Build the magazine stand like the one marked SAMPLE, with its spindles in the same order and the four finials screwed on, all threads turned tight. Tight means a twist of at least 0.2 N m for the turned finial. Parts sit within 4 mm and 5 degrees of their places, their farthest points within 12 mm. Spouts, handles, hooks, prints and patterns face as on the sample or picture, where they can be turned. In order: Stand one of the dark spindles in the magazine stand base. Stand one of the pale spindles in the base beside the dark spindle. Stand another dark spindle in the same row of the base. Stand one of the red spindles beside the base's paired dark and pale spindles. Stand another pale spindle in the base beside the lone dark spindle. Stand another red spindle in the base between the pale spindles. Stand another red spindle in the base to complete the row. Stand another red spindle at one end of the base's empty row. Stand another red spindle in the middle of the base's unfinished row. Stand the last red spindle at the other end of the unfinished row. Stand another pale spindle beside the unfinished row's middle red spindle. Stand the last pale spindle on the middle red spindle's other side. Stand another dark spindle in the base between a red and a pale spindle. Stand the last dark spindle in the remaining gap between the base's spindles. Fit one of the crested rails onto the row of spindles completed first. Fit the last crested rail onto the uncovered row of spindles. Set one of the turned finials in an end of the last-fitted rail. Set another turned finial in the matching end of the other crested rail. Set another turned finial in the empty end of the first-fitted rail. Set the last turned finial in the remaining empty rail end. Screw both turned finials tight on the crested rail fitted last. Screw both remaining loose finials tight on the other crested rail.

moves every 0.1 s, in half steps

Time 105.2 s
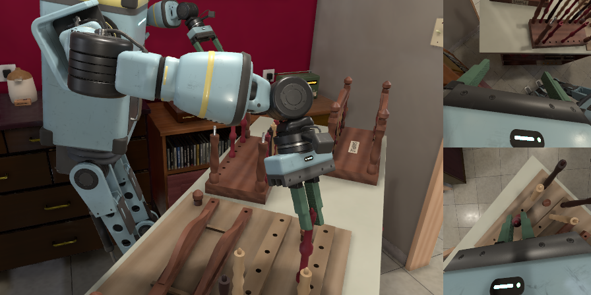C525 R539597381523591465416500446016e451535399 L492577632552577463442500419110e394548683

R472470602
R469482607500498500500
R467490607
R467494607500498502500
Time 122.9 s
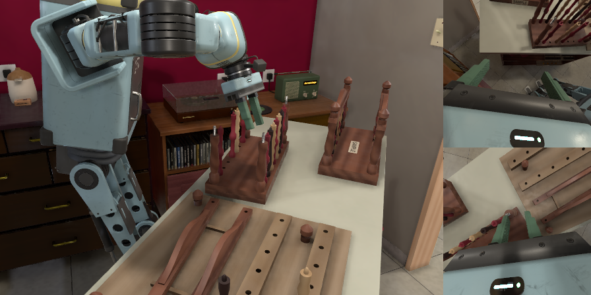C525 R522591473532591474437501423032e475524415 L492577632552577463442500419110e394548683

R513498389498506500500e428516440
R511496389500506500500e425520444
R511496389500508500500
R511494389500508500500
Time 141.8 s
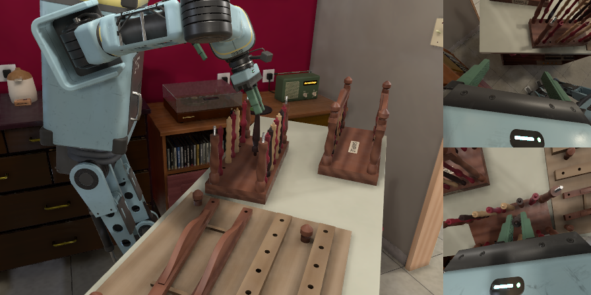C525 R528591507539591485464500407016e493520443 L492577632551577463442500419110e394548683

R519488608500486498500
R507492609500488500500
R490494608502488500500
R473502606502488500500
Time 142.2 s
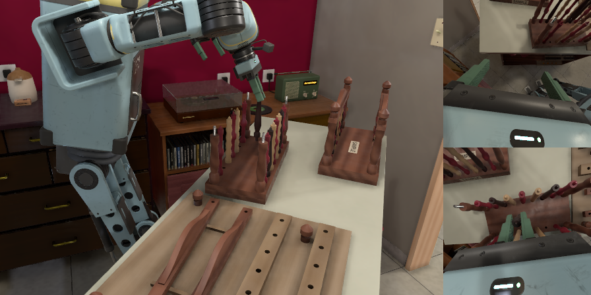C525 R531589527540591488472500404016e499519463 L492577632552577463442500419110e394548683

R457516597500490500500
R446526585500492500500
R451538559
R465548536
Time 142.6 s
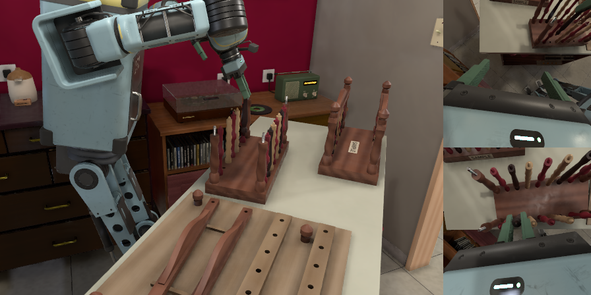C525 R520595548541591491478500402016e501523479 L492577632552577463442500419110e394548683

R482542514
R495530503
R500514500
hold
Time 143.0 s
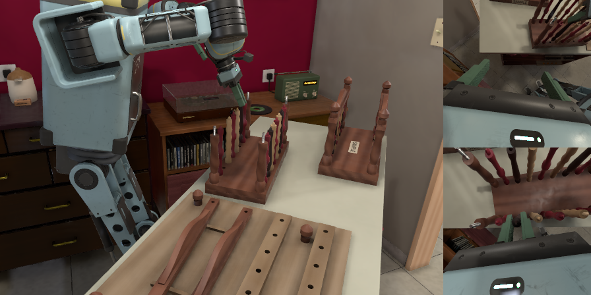C525 R518601550541591491478500402016e502526482 L492577632552577463442500419110e394548683

hold
R502506500
R502512500
R502516500
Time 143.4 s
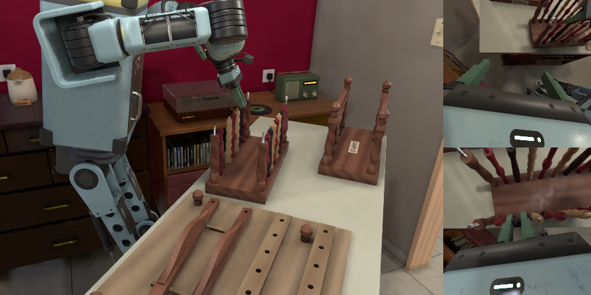C525 R518603550540591491478500402016e502527482 L492577632552577463442500419110e394548683

R502514500e499500504
R500514500
R500514500
R500524500
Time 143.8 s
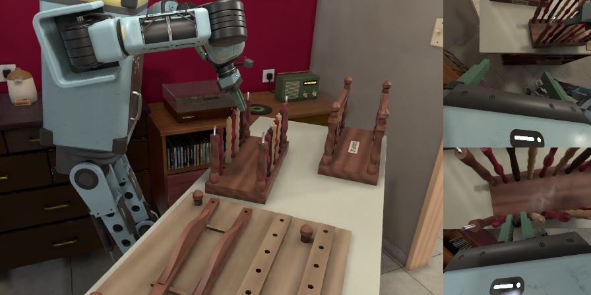C525 R518606550540591491478500402016e502528483 L492577632552577463442500419110e394548683

R502526500
R502530500
R504528499
R504522499
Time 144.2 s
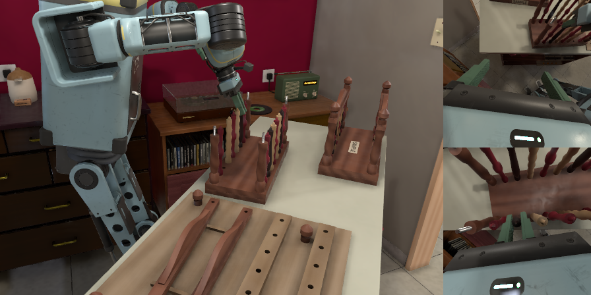C525 R518609550541591491478500402016e502530484 L492577632552577463442500419110e394548683

hold
hold
hold
R498514498
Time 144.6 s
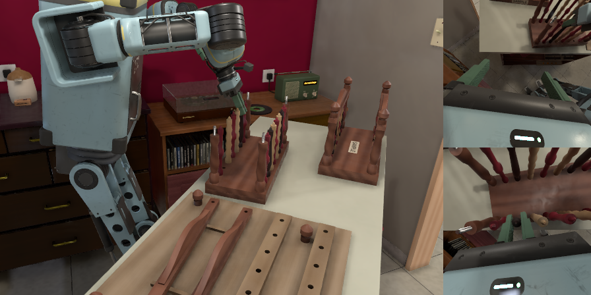C525 R518609550541591491478500402016e502530484 L492577632551577463442500419110e394548683

R496506499500498502516
R498504498
R500498500
hold
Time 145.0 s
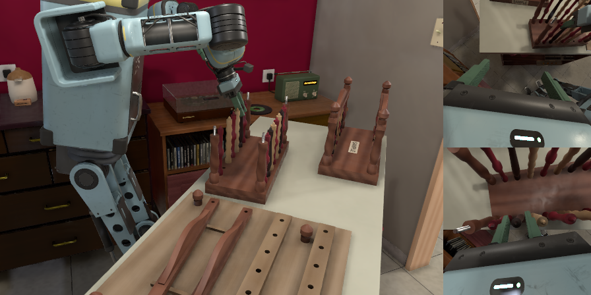C525 R518610550541591492479500402032e502530484 L492577632552577463442500419110e394548683

hold
R500500500
hold
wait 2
R500490500
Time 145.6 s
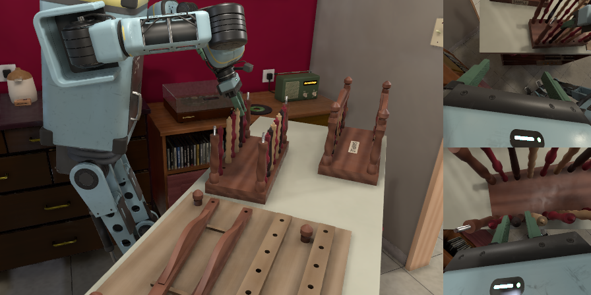C525 R518609550541591492479500402032e502530484 L492577632552577463442500419110e394548683

R500478498
R500460490500502500500
R501448475
R503444448500504500500
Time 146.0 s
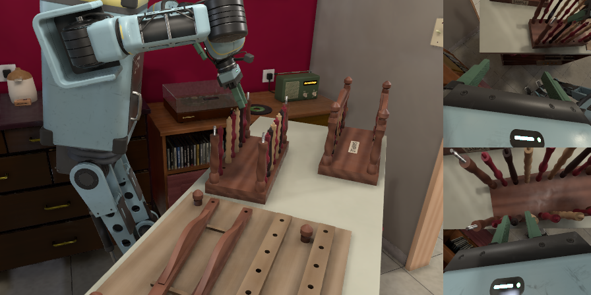C525 R518601547541591491478501402032e502525480 L492577632552577463442500419110e394548683

R504452420500508500500
R505464399500512500500
R508474390500516500500
R507484388500518500500
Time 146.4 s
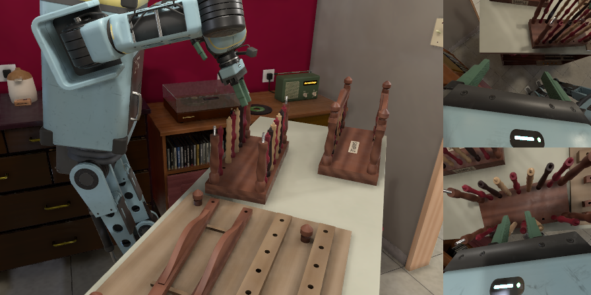C525 R519593527540591488470501405032e499519461 L492577632552577463442500419110e394548683

R507490388498518500500
R507494388498520502500e466492407
R507496386500520502500e458494409
R505496387500520500500
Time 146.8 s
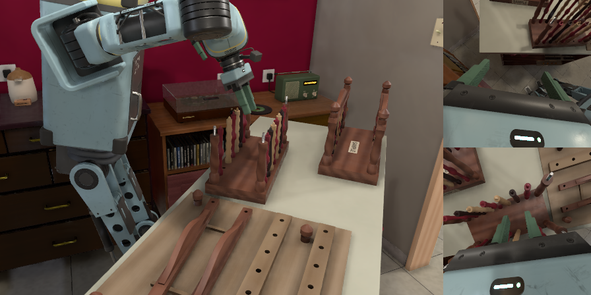C525 R520591503538591483457501410032e492518440 L492577632552577462442500419110e394548683

R505498387498520500500
R507500386498520500500
R507500386500520500500
R505500387500518500500
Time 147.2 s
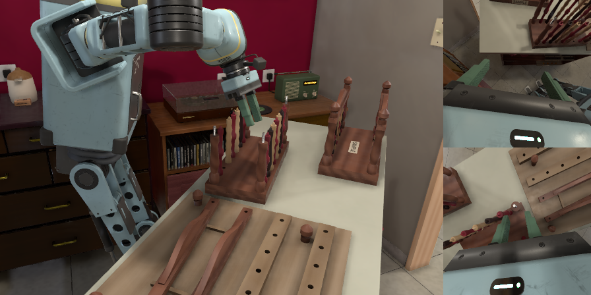C525 R522591476534591477443501418032e479521421 L492577632552577462442500419110e394548683

R505500387498518500500e433514432
R505498387498520500500
R505496389498520500500
R505498387498520500500
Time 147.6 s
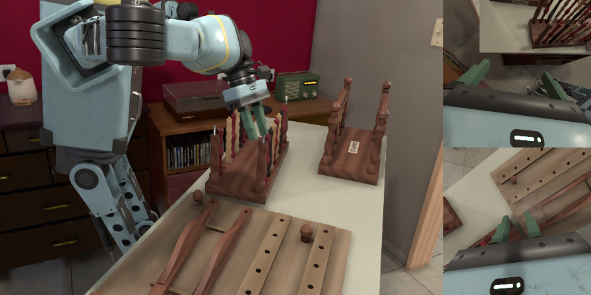C525 R523590452530591472432500427032e465525407 L492577632552577463442500419110e394548683

R507496386500520500500
R505494389500518500500
R505494389500518500500
R503494389498520500500
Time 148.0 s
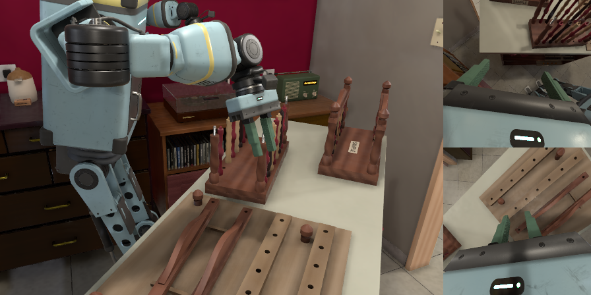C525 R524590431527591469424501435032e451532399 L492577632552577463442500419110e394548683

R503492389498520500500
R505492389500518498500
R505492389500518498500
R503492389498520500500
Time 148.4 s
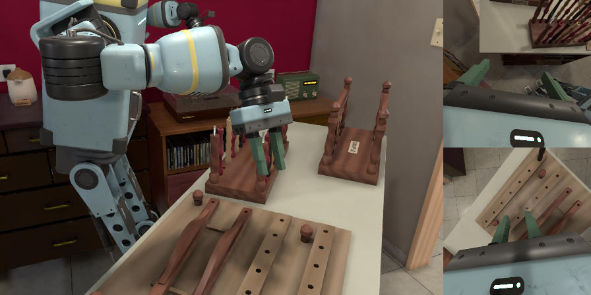C525 R525588404522591465414501448032e442536396 L492577632552577463442500419110e394548683

R505492389498520500500
R505494389500520500500
R503494389500518500500e500492498
R504496391500518500500
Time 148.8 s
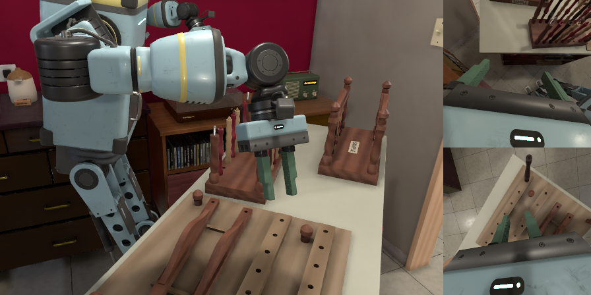C525 R526587380516591463408500461032e441536395 L492577632552577463442500419110e394548683

R506496391498520498500
R504506391498520500500
R506510392498518500500
R506520394498514498500
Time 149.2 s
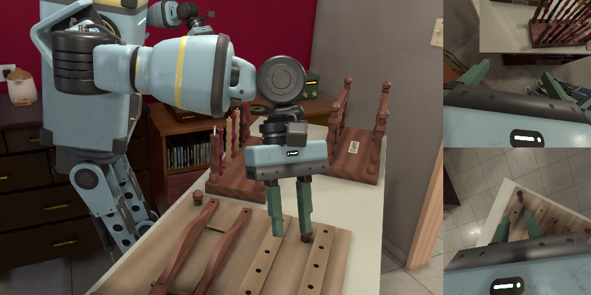C525 R527588357510591460403500474032e446534397 L492577632552577463442500419110e394548683

R506532403500510498500
R505544425500506500500
R506550452
R505544476498500498500
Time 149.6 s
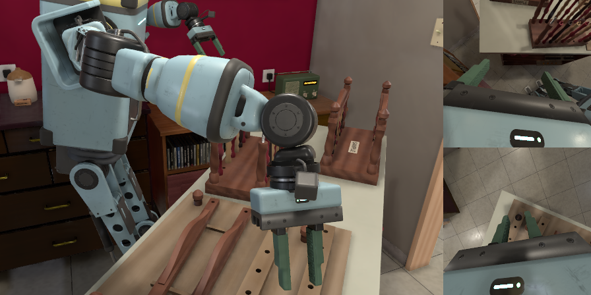C525 R528598342509591460402500478032e456536401 L492577632552577463442500419110e394548683

R503530493
R500516500
hold
hold
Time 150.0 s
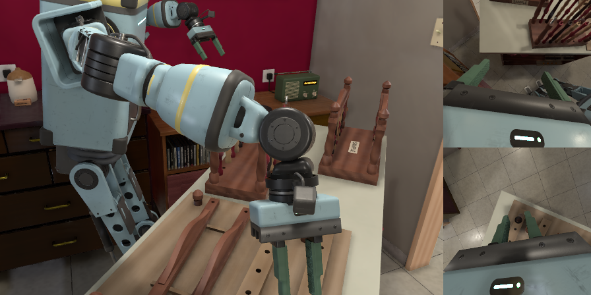C525 R528600342509591460402500478032e457537401 L492577632552577463442500419110e394548683

hold
R500508500
R500520500
R500538500
R500550502
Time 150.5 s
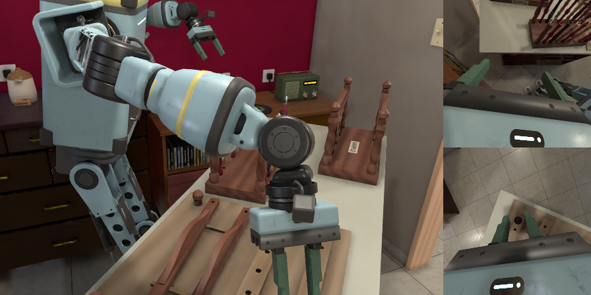C525 R528605342509591460402500478032e458539402 L492577632552577463442500419110e394548683

R500544500
R500528500
R500512500
hold
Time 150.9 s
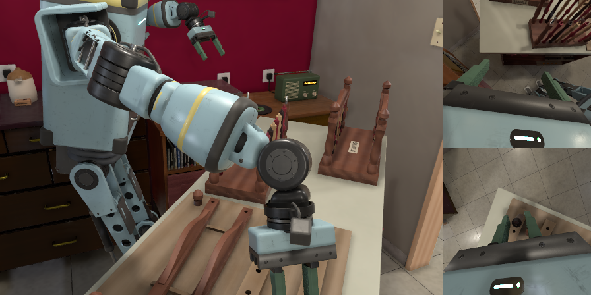C525 R528611342509591460402500478032e459541402 L492577632552577463442500419110e394548683

R500500500
R500500500500500500468
hold
hold
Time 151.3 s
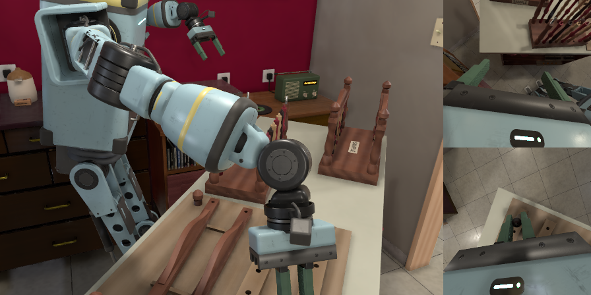C525 R528611342509591460402500478017e459541402 L492577632552577463442500419110e394548683

hold
hold
hold
R500490500
R500476500
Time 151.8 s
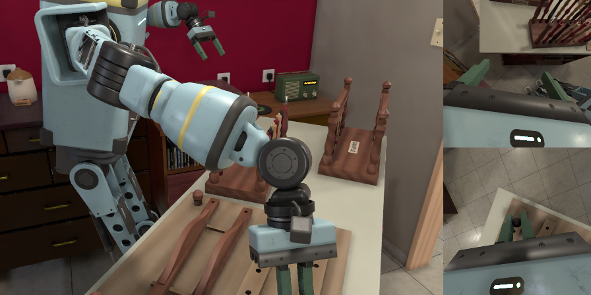C525 R528610342509591460402500478016e459541402 L492577632552577463442500419110e394548683

R499458506
R499444516
R495440544
R490446571500498502500
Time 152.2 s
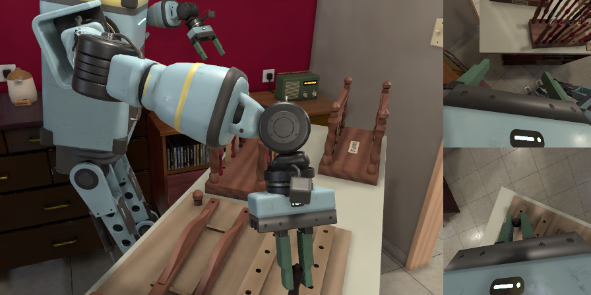C525 R527599349510591459402500478016e453537400 L492577632552577463442500419110e394548683

R484458591500494502500
R479470603500490502500
R474482608502490500500
R470490611502490500500
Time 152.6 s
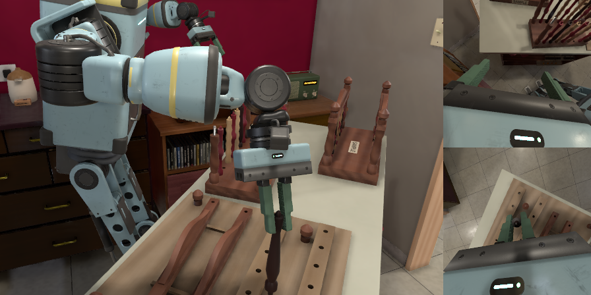C525 R523592367512591460404500472016e440538395 L492577632552577463442500419110e394548683

R468496611502488502500
R468498611500488502500
R470500611500490502500
R472500612502490502500
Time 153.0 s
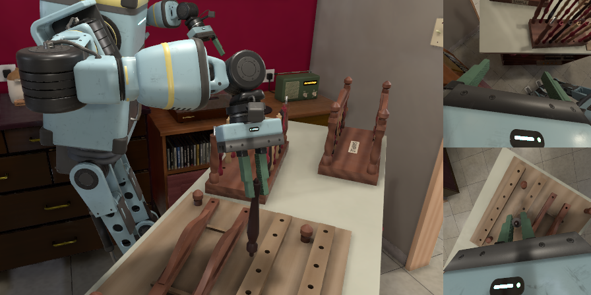C525 R516591391515591460406500465016e434540394 L492577632552577463442500419110e394548683

R474502612502488502500
R479502613500488502500
R485502615500490502500
R492500616502490502500e549474510
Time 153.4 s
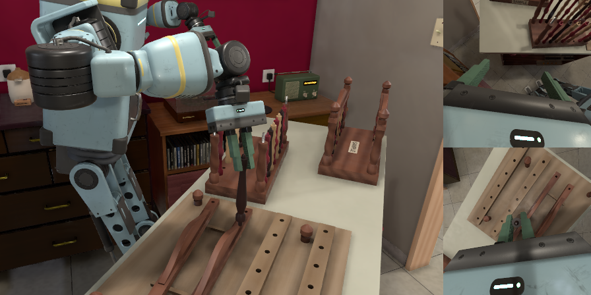C525 R512591418518591462410500456016e437539394 L492577632552577463442500419110e394548683

R498498617502488502500e561468518
R504494616500488500500e575464527
R508498617500488502500
R514496616502490502500
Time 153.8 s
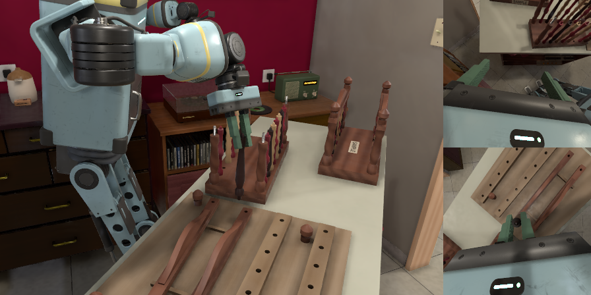C525 R513590442521591464414500449016e453532400 L492577632552577463442500419110e394548683

R518494615502490500500
R518494613500488500500e591464563
R518494613500488500500e589466571
R516492615502490500500e582472579
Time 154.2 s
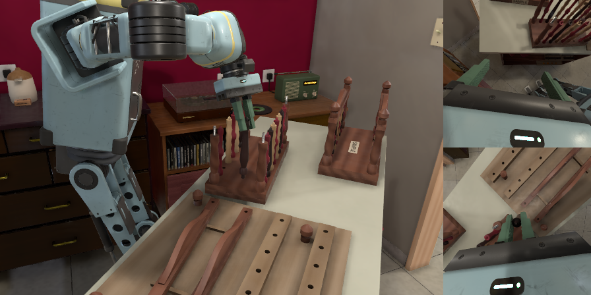C525 R516589463524591465418499443016e473524413 L492577632551577463442500419110e394548683

R512494616502490500500e577480584
R505496613500488500500e569482588
R489506611500488500500e562486589
R474504610502488500500
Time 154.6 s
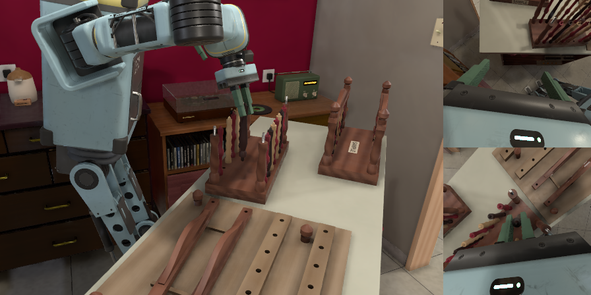C525 R516588490527591468423500436016e488520432 L492577632552577463442500419110e394548683

R454518600502490500500
R442532584500492500500
R449544560
R463550536
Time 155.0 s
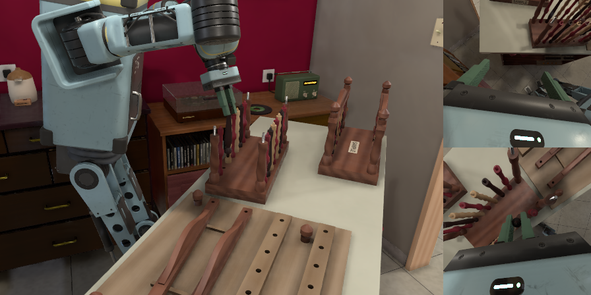C525 R506594505529591469426500432016e497522449 L492577632552577463442500419110e394548683

R479544515
R493530504502498500500
R500516498
hold
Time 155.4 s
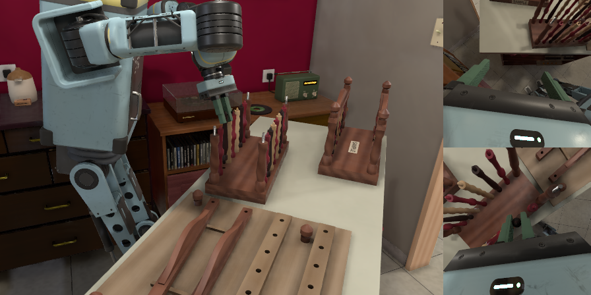C525 R503601507529591470427500432016e498527452 L492577632552577463442500419110e394548683

R500500500
hold
R500500500
R500506498
R502512498
R502516498
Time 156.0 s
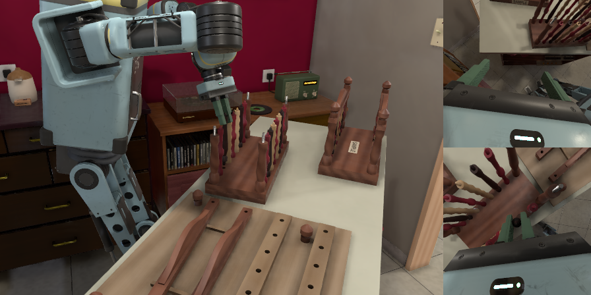C525 R503602507529591470427500432016e498528452 L492577632552577463442500419110e394548683

R500514500
R500514500
R500516500
R500522500
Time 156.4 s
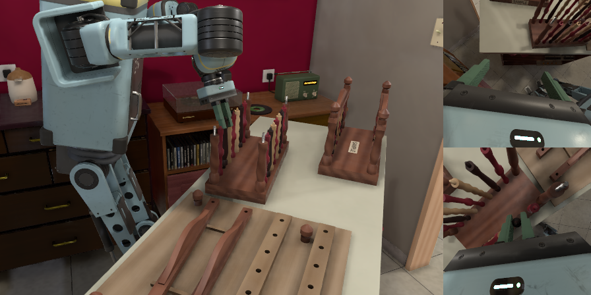C525 R503606507529591470427500432016e499530452 L492577632552577463442500419110e394548683

R500528500
R502530498
R504528497
R503524495
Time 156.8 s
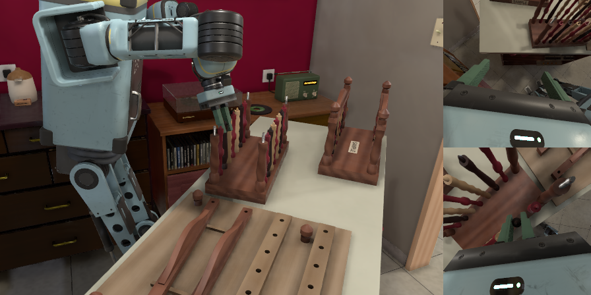C525 R503609507529591470427500432016e499532453 L492577632552577463442500419110e394548683

R503524495
R503524495500500502500
hold
R503522495
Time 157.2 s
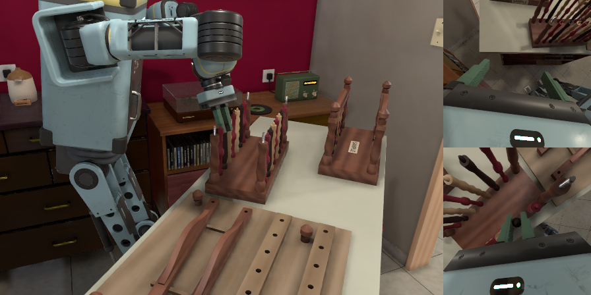C525 R504609507529591469427500432016e499532453 L492577632551577463442500419110e394548683

R502514498
R500504500500500502516
R498502500
hold
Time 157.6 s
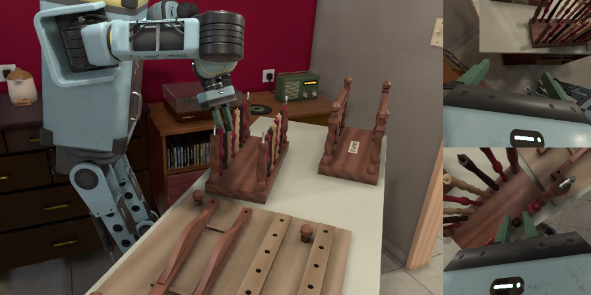C525 R503609507528591469427500432025e500532453 L492577632551577463442500419110e394548683

hold
hold
hold
hold
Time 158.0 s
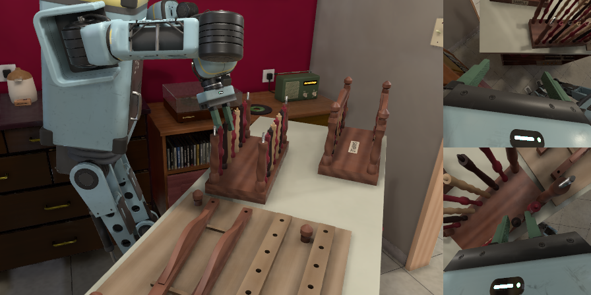C525 R503609507528591469427500432032e499532453 L492577632552577463442500419110e394548683

R500492500e500488502
R500480500
R503464493
R506450480502504500500
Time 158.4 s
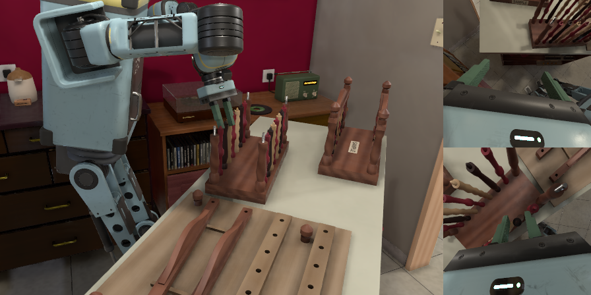C525 R504605507528591469427500432032e499528452 L492577632552577463442500419110e394548683

R511450455508512500500
R518458429512520499508
R518474410515526501500
R514488401516530501500
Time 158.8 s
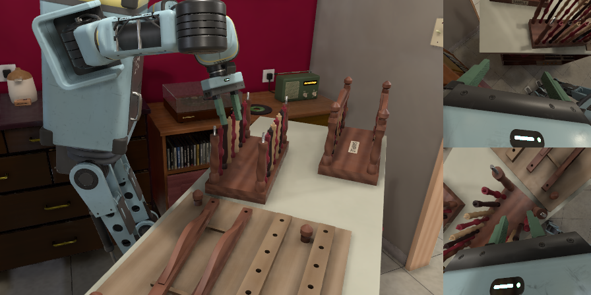C525 R507596491524594474417506444040e490525434 L492577632552577463442500419110e394548683

R507502396516530501500e419514388
R501512396516532501500e411520398
R495520397517532503500e407528409
R493526397515532503500
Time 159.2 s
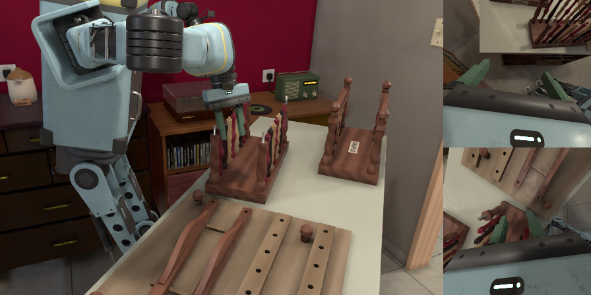C525 R507598469517597482406511467040e471529412 L492577632552577463442500419110e394548683

R491526398515532503500
R491522398513534503500
R489522398513534503500
R489522398513534505500
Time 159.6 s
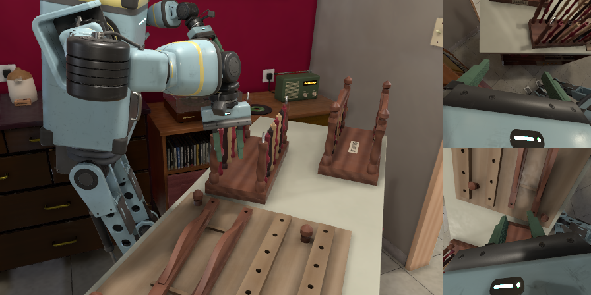C525 R505603447511599488401510492040e450537398 L492577632552577463442500419110e394548683

R489524398513534505500
R489526400511532506500
R489528400509532506500
R490534404509534506500
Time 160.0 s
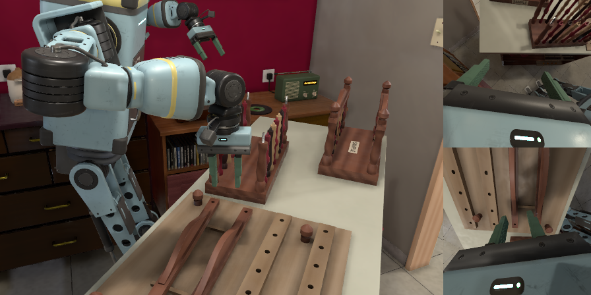C525 R503609426505600495402505517040e434541394 L492577632552577463442500419110e394548683

R489542408509532506500
R491550416509528506500
R493554438505518505500
R496554460501510504500
